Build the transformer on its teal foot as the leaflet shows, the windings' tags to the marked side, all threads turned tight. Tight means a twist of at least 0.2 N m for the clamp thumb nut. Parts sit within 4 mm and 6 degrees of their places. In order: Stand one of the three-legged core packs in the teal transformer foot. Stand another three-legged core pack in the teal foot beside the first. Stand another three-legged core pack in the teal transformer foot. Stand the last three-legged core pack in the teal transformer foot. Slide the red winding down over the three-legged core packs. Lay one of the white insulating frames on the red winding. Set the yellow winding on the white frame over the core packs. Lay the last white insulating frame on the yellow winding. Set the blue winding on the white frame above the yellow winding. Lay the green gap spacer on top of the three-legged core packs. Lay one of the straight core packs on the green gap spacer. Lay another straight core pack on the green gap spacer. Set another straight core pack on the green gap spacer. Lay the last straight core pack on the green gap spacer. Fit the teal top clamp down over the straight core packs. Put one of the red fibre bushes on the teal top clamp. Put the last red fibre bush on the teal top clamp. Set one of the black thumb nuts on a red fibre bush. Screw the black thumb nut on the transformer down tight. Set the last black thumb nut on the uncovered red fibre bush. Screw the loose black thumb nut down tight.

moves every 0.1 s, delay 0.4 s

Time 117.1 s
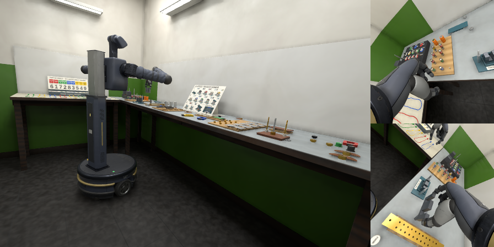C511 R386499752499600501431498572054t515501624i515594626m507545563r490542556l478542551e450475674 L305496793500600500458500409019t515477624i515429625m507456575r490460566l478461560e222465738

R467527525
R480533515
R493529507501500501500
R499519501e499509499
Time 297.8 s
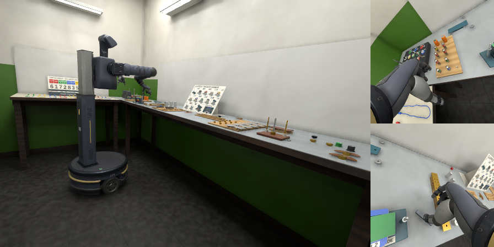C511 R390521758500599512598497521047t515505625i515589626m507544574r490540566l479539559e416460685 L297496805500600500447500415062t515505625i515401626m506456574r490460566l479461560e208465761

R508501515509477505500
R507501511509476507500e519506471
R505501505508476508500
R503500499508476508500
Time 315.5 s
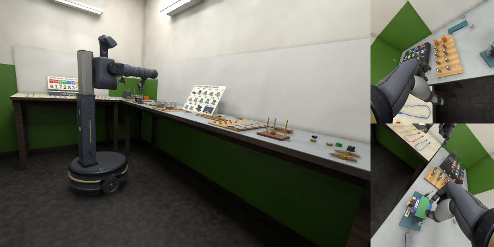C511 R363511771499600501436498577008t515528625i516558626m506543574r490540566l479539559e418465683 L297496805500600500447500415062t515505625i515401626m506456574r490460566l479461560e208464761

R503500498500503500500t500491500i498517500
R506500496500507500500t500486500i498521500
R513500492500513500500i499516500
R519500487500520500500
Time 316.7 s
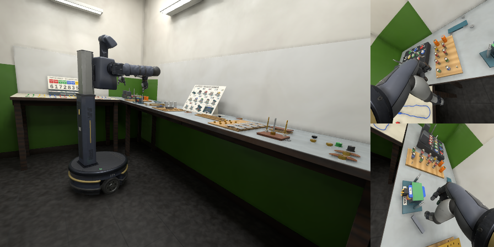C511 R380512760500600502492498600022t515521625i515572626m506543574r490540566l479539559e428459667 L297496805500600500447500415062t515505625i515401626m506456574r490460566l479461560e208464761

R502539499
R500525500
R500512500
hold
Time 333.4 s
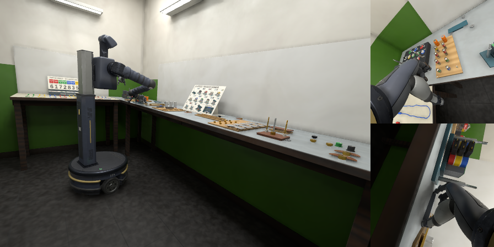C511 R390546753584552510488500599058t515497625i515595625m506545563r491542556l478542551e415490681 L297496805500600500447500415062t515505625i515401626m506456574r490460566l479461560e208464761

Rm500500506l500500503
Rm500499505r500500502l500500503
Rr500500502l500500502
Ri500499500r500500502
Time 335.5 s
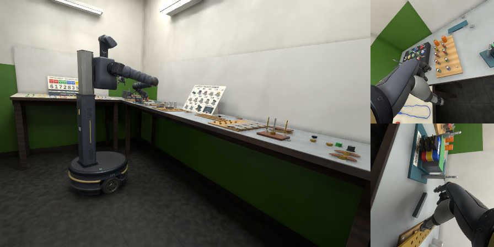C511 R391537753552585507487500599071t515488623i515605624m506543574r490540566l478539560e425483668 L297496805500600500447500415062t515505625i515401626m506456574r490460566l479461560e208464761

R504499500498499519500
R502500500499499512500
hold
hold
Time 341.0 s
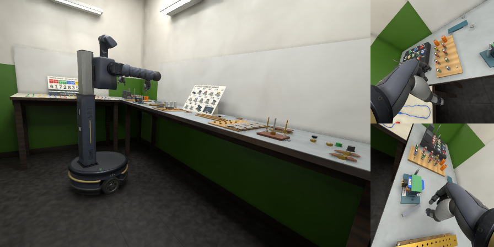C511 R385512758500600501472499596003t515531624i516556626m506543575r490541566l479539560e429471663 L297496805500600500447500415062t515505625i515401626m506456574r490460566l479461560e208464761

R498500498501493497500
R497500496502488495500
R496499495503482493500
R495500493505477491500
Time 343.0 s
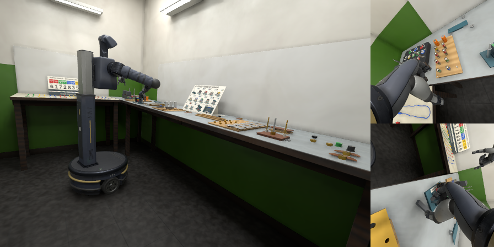C511 R380537750512591540405498532018t515523625i515570626m506543575r490541566l479539560e429489654 L297496805500600500447500415062t515505625i515401626m506456574r490460566l479461560e208464761

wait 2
R500505500500500499500e500499501
R500511500e499501502
R500514500
R500513500500499500500
R500511500
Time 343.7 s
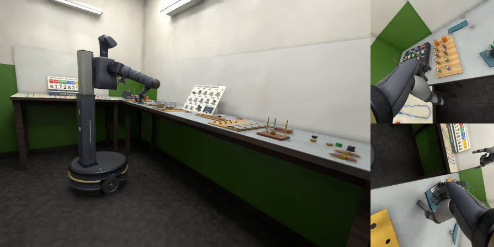C511 R380538751512591540405499532018t515523625i515570626m506543575r490541566l479539560e429489654 L297496805500600500447500415062t515505625i515401626m506456574r490460566l479461560e208464761

R500510500
R500506500
hold
Rt500506500i500494500
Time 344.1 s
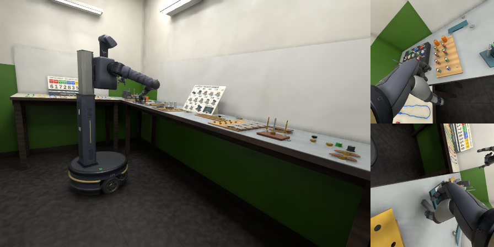C511 R380543751512591541405499531018t515523625i515570626m506543575r490541566l479539560e428491654 L297496805500600500447500415062t515505625i515401626m506456574r490460566l479461560e208464761

Ri500493500
Rt500506500i500493500
Rt501506500i501492500
Ri501492500
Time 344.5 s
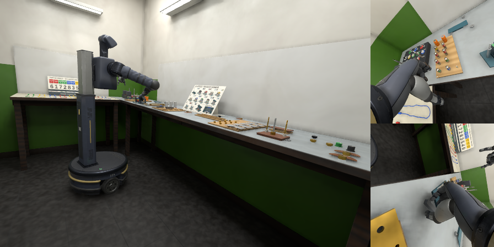C511 R380544751513591541405499531015t515525625i515568626m506543575r490541566l479539560e428492654 L297496805500600500447500415062t515505625i515401626m506456574r490460566l479461560e208464761

Rt500505500i501492500
Rt500505500i501491499
Rt500503499i501493498
Rt501510497i502488496m500500498r500500498l500500498
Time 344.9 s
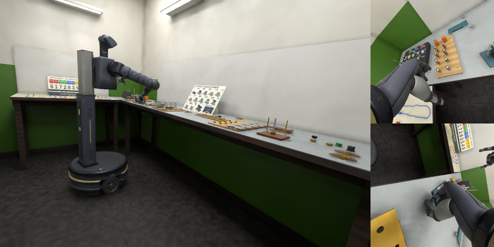C511 R380544751512591541405499531005t515532625i515561626m506543575r490541566l479539560e428492654 L297496805500600500447500415062t515505625i515401626m506456574r490460566l479461560e208464761

Rt502516494i503483493m500500497r500500497
Rt501514496i502487495m500500497l501500497
Rt501511497i502488496m500500497r500500497l501501497
Rt501508498i502491497m500500497r499500497
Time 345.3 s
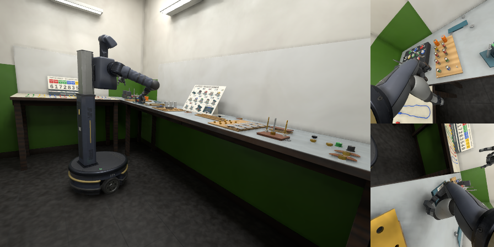C511 R380544751512591541405499531003t515532625i516557626m506543574r490541566l479539560e428492654 L297496805500600500447500415062t515505625i515401626m506456574r490460566l479461560e208464761

R500501500m500500497l500500498
Rt501510497i502489496m500500497r500500497l500500498
Rt501513496i502486495m500500497l500500498
R501500499500499500500t501515495i502485494m500500497r500501497l500501498
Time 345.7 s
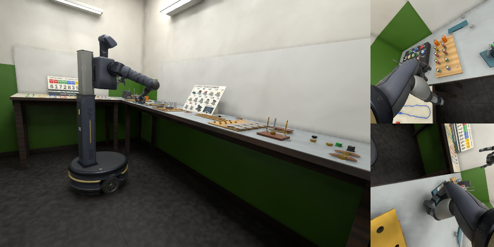C511 R380544751512591541405499531002t515533625i516557626m507543570r490541562l479540556e428492654 L297496805500600500447500415062t515505625i515401626m506456574r490460566l479461560e208464761

R503498499500497500500t502516494i503483493m500500497l500501498
R508498497500493500500t502514495i503485494m500500497r500501498l500501498
R512498496500488500500t501509497i502491497r500501498
R515499494500485500500t501508498m500501498l500501499
R515500494500485500500r499501499
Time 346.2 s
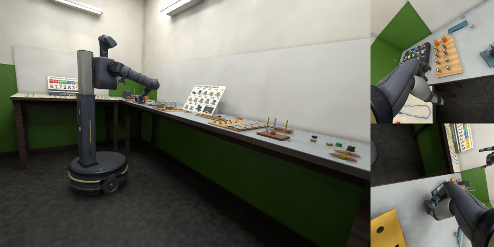C511 R380544750512591541404499529002t515533624i516557626m507543566r490541558l478540553e428492654 L297496805500600500447500415062t515505625i515401626m506456574r490460566l479461560e208464761

R515500494500485500500t501510497
R515499494500484500500t502512496i501489496
R514499495500485500500t502514496i501487496r500501500
R512500496500487500500t502515496i502485495
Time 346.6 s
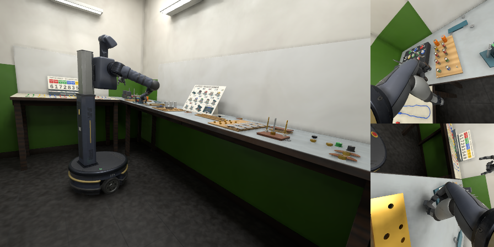C511 R386544748503590542401499510003t515532624i517557626m507544563r490542556l478541551e428493653 L297496805500600500447500415062t515505625i515401626m506456574r490460566l479461560e208464761

R508501497500492499500t502516495i503483494
R504502499500496499500t501512496i502487495e500497503
R501502499t500504499i500496499e501496502
Rt500499500i499501500e501497500
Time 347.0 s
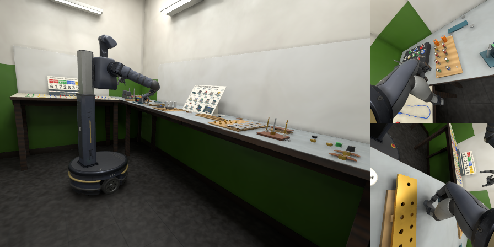C511 R391544746494590542401499488002t516533624i516557626m507544563r490543556l478542551e427493655 L297496805500600500447500415062t515505625i515401626m506456574r490460566l479461560e208464761

Rt500498500i500503500
R500501500t500497500i499504500
Rt500497500i499505500
Rt500490499i499514499m500501503r500498503l501498502
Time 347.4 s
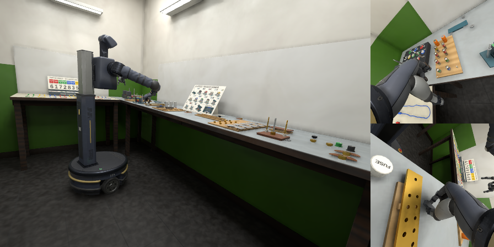C511 R392544746493590542401499485004t515532624i516557626m507544563r490543556l478542551e428492655 L297496805500600500447500415062t515505625i515401626m506456574r490460566l479461560e208464761

Rt500489500i499515499m500499504r500499503l501497503
Rt500489500i500513499m500499508r500498506l500499504
Rt500493500i500502500m500500506r500500504l500499503
Ri500497501m499500506r500499503
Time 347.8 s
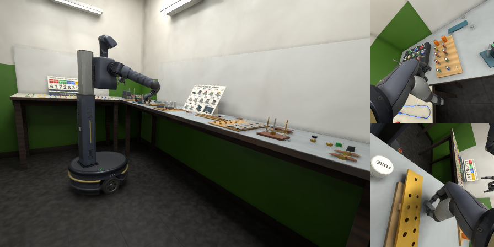C511 R392544746493590542401499485009t515529624i515560626m507545563r490543556l478542551e428492655 L297496805500600500447500415062t515505625i515401626m506456574r490460566l479461560e208464761

Rr500500502l501500502
Rt501500500i500497500r500500502l501500502
Rt500505500m500500502r500500504l501500503
hold
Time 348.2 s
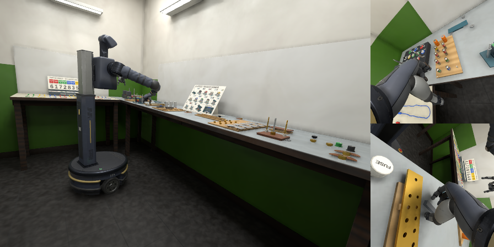C511 R392545746493590542401499485026t515518624i515573625m507544571r490541562l478539556e428492655 L297496805500600500447500415062t515505625i515401626m506456574r490460566l479461560e208464761

Rl500500502
Rt500504500
Rt500502500i500496499
Rt501507499i501491498m500500497r500500497l500501498
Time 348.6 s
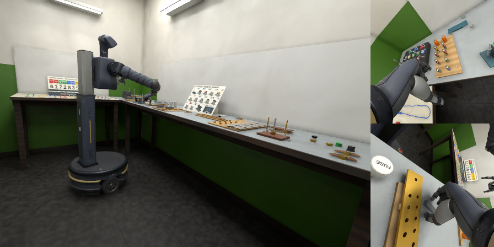C511 R392545746493590542401499485022t515520624i515570625m506543574r490541566l479539559e428492655 L297496805500600500447500415062t515505625i515401626m506456574r490460566l479461560e208464761

Rl501500497
Rt501507499i501493499m500500497r500500497l501500497
Rt500498501i499506501m500500502r500500502l500500502
Ri499507502r500500502l500500502
Rr500500502
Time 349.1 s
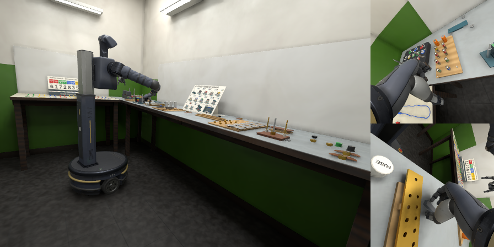C511 R392545746493590542401499485012t515526623i516563624m506543572r490541564l479539558e428492655 L297496805500600500447500415062t515505625i515401626m506456574r490460566l479461560e208464761

Rt500496501l500500501
R500499500i500501500
R500494500
R500486500
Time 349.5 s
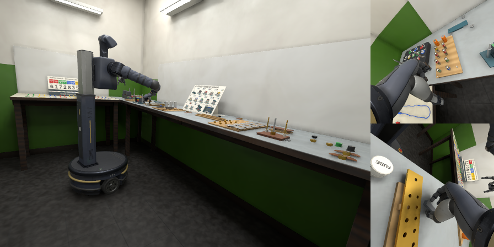C511 R392544746493590542401499485016t515525624i515568626m506543574r490541566l479539559e428492655 L297496805500600500447500415062t515505625i515401626m506456574r490460566l479461560e208464761

R500476500t500501500
R500468500499501500500
R499461501496505500500
R499459502493510500500t500497500i500504500
R499466504489518500500t500488500i500512500e504475506
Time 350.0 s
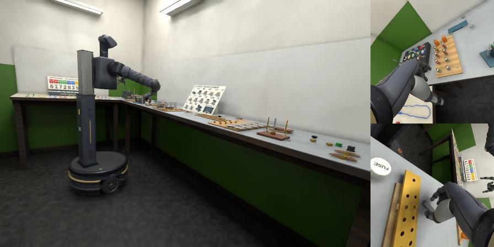C511 R392541746493590542401500485018t515523625i515569625m506543574r490540566l478539560e428490655 L297496805500600500447500415062t515505625i515401626m506456574r490460566l479461560e208464761

R499478505484524500500t500480500i500520500
R499489506482526502500t500475500i500524500
R500496506482527504500t500479499i500521499
R501500506482527505500i500512499
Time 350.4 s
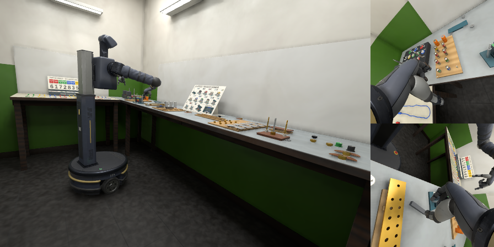C511 R392524746497593536400499496020t515522625i515571626m506543574r490540566l478539560e430481657 L297496805500600500447500415062t515505625i515401626m506456574r490460566l479461560e208464761

R501500506483527507500
R501500505484527509500e499494504
R502500505485527511500e500495501
R503500505487527512500
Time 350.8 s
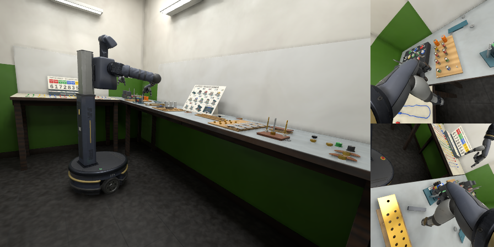C511 R392520747503599510406499534061t515496625i515599625m506543574r490540566l478539560e430476661 L297496805500600500447500415062t515505625i515401626m506456574r490460566l479461560e208464761

R503501505488527513500
R503502504489527514500
R503503503490527515500
R504509502492527516500
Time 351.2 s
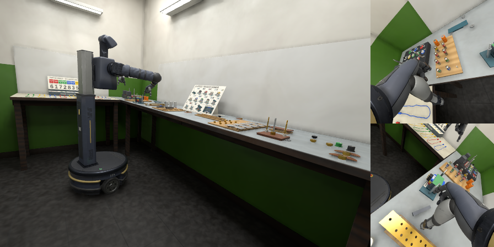C511 R392520749487598488427499568065t515493624i515601625m506543574r490540566l478539560e429474662 L297496805500600500447500415062t515505625i515401626m506456574r490460566l479461560e208464761

R503517501494525516500e504513482
R502528501496519512500e501517486
R501535501498512508500e498520492
R500530500e497517498
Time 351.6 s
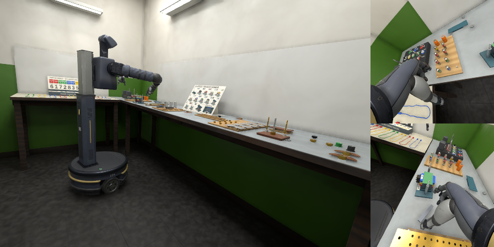C511 R393521751461590483460500592065t515493624i515601625m506543574r490540566l478539560e431478658 L297496805500600500447500415062t515505625i515401626m506456574r490460566l479461560e208464761

R500520500500502501500e498510499
R500509500
R500503500
R500500500
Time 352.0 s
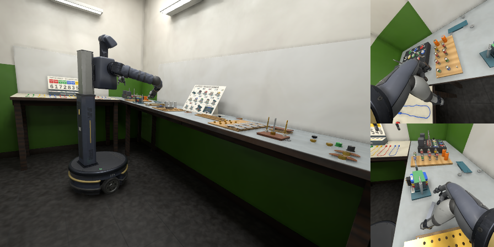C511 R393533751443582491484500599065t515493624i515601625m506543574r490540566l478539560e430485654 L297496805500600500447500415062t515505625i515401626m506456574r490460566l479461560e208464761

hold
hold
hold
hold
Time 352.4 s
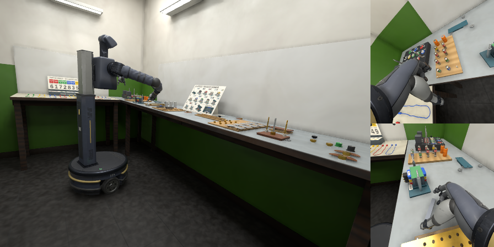C511 R393537751443582491484500599065t515493624i515601625m506543574r490540566l478539560e430486654 L297496805500600500447500415062t515505625i515401626m506456574r490460566l479461560e208464761

R500504500
R500510500
R500514500
R501515501500500499500
R501513500
R500510500
R500505500
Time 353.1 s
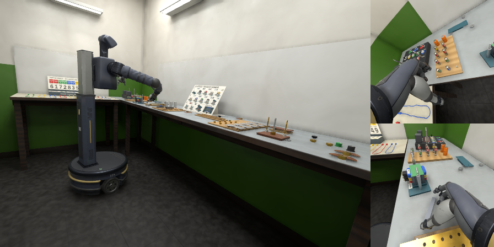C511 R393540751443582491484500599065t515493624i515601625m506543574r490540566l478539560e429488654 L297496805500600500447500415062t515505625i515401626m506456574r490460566l479461560e208464761

R500502500
hold
Rt500506500i500493500
hold
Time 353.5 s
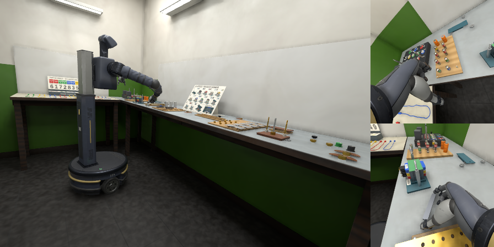C511 R393545752444582491484500599065t515493624i515601625m506543574r490540566l478539560e428491655 L297496805500600500447500415062t515505625i515401626m506456574r490460566l479461560e208464761

Rt500506500i500494500
Rt500506500i500499500
Ri500495501
Rt499512501i500487501m500500498r500500498l501500498
Rt500519501i501478501m500500497r500500497
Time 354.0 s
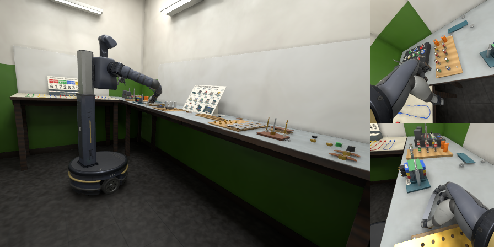C511 R393545751444582491484500599056t516499624i515595625m506543574r490540566l478539560e428491655 L297496805500600500447500415062t515505625i515401626m506456574r490460566l479461560e208464761

Rt500522501i501476500m500500497l501500497
Rt500524500m500500497r500500497l501500497
Rm500500497r500500497
Rm500500497r500500497l500500498
Rm500500497r500500497l500500498
hold
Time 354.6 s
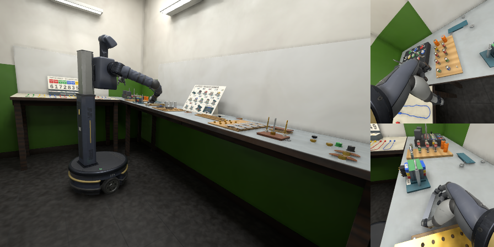C511 R393545752444582491484500599054t515499624i515593625m506543570r490540562l479539556e428491655 L297496805500600500447500415062t515505625i515401626m506456574r490460566l479461560e208464761

R500499500m500500497r500501497l500501498
R500497500
R500493500
R500487500t502523500m500501498r499501499l500501499
R500487500501500498500
R499491500501500494500
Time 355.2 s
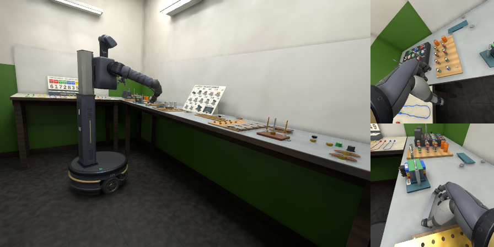C511 R393545751444582491484500599053t515500624i515593625m506544566r490541558l479540553e428490655 L297496805500600500447500415062t515505625i515401626m506456574r490460566l479461560e208464761

R497495499502500487500m500501499r500501499l500501499e506479499
R496497499503500480500
R495497499504500475500
R494498499505500473500
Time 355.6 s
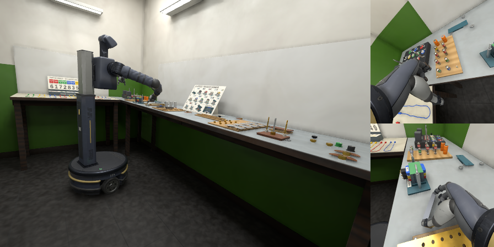C511 R393541752446584492484500599054t515500624i515593625m506544563r490542557l478541552e430487654 L297496805500600500447500415062t515505625i515401626m506456574r490460566l479461560e208464761

R494498499505500472500
R494500499505500472500
R495500499505500472500
R495500499505500472500
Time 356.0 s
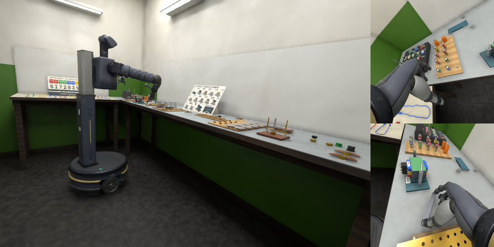C511 R392540751474596496484500599054t515500624i515593625m506545563r490542556l478542551e432474656 L297496805500600500447500415062t515505625i515401626m506456574r490460566l479461560e208464761

R496499500505500472500
R495501500505500472500
R495502500505500472500
R495502500505500471500
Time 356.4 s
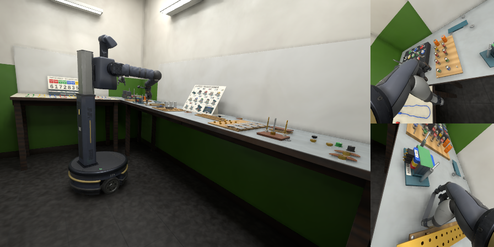C511 R391540751515599502484500599054t516500624i515593625m506545563r490542556l478542551e430469662 L297496805500600500447500415062t515505625i515401626m506456574r490460566l479461560e208464761

R496502500504500472500
R496502499504500474500
R497502499504500479500e482504524
R498501499502500486500
